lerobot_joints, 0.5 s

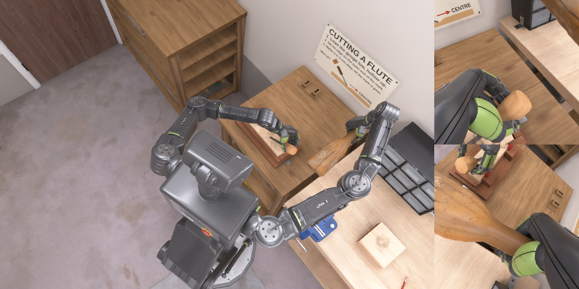R joints 98 31 -90 41 105 -94 -60, 592 -311 1095, -18 -36 -91, 26 88 -40, 0, tips 14 46 120, 21 47 124, 4 42 121, -12 47 122, -27 47 108. L joints 67 18 -75 95 61 -60 57, 469 -104 981, -28 -36 -89, -88 46 10, 32, tips 15 -21 125, 21 -69 125, 4 -67 125, -13 -63 121, -27 -65 109. Torso joints 479. Base. Camera -173 -203 2278, 33 26 -91, 59 -81 -2
{"right_j1.pos": 98.2, "right_j2.pos": 31.1, "right_j3.pos": -90.2, "right_j4.pos": 41.0, "right_j5.pos": 104.9, "right_j6.pos": -94.4, "right_j7.pos": -60.4, "right_grip.pos": 0, "right_thumb_x.pos": 14.3, "right_thumb_y.pos": 46.1, "right_thumb_z.pos": 120.5, "right_index_x.pos": 21.4, "right_index_y.pos": 46.8, "right_index_z.pos": 124.2, "right_middle_x.pos": 4.4, "right_middle_y.pos": 41.9, "right_middle_z.pos": 121.0, "right_ring_x.pos": -12.2, "right_ring_y.pos": 47.3, "right_ring_z.pos": 121.9, "right_little_x.pos": -27.4, "right_little_y.pos": 46.7, "right_little_z.pos": 108.0, "left_j1.pos": 66.9, "left_j2.pos": 17.8, "left_j3.pos": -74.6, "left_j4.pos": 94.6, "left_j5.pos": 60.5, "left_j6.pos": -60.1, "left_j7.pos": 56.6, "left_grip.pos": 34, "left_thumb_x.pos": 15.2, "left_thumb_y.pos": -20.9, "left_thumb_z.pos": 124.7, "left_index_x.pos": 20.6, "left_index_y.pos": -68.9, "left_index_z.pos": 125.0, "left_middle_x.pos": 3.9, "left_middle_y.pos": -67.3, "left_middle_z.pos": 125.3, "left_ring_x.pos": -12.7, "left_ring_y.pos": -62.9, "left_ring_z.pos": 121.1, "left_little_x.pos": -27.3, "left_little_y.pos": -64.8, "left_little_z.pos": 109.0, "t1.pos": 478.9, "forward.pos": 0.0, "left.pos": 0.0, "turn_left.pos": 0.0}

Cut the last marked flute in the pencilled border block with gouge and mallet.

{"right_j1.pos": 95.2, "right_j2.pos": 30.1, "right_j3.pos": -88.8, "right_j4.pos": 44.7, "right_j5.pos": 104.2, "right_j6.pos": -87.1, "right_j7.pos": -50.9, "right_grip.pos": 0, "right_thumb_x.pos": 24.9, "right_thumb_y.pos": 79.6, "right_thumb_z.pos": 99.7, "right_index_x.pos": 16.5, "right_index_y.pos": 10.5, "right_index_z.pos": 97.9, "right_middle_x.pos": 5.1, "right_middle_y.pos": 36.1, "right_middle_z.pos": 117.3, "right_ring_x.pos": -12.2, "right_ring_y.pos": 47.3, "right_ring_z.pos": 121.9, "right_little_x.pos": -27.2, "right_little_y.pos": 46.7, "right_little_z.pos": 108.0, "left_j1.pos": 66.9, "left_j2.pos": 18.0, "left_j3.pos": -74.5, "left_j4.pos": 94.5, "left_j5.pos": 60.7, "left_j6.pos": -60.0, "left_j7.pos": 56.2, "left_grip.pos": 18, "left_thumb_x.pos": 18.5, "left_thumb_y.pos": -59.4, "left_thumb_z.pos": 110.5, "left_index_x.pos": 20.3, "left_index_y.pos": -49.3, "left_index_z.pos": 118.8, "left_middle_x.pos": 4.8, "left_middle_y.pos": -56.9, "left_middle_z.pos": 121.2, "left_ring_x.pos": -12.0, "left_ring_y.pos": -57.8, "left_ring_z.pos": 119.2, "left_little_x.pos": -27.4, "left_little_y.pos": -65.4, "left_little_z.pos": 109.0, "t1.pos": 479.0, "forward.pos": 0.0, "left.pos": 0.0, "turn_left.pos": 0.0}
